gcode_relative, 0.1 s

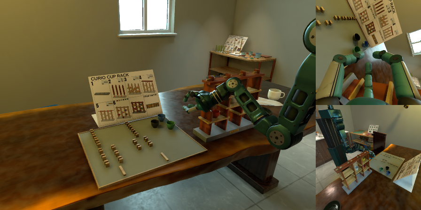R 552 -61 200, 89 -15 -44, 5 -91 41, 26, tips 0 -21 153, 18 11 152, -18 11 152. Base. Camera 56 771 605, 58 -71 -39, -77 -64 2

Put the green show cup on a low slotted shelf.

G91 G1 X10.2 Y-4.5 Z-20.5 A0.1 B2.6 C-1.6 S25.5
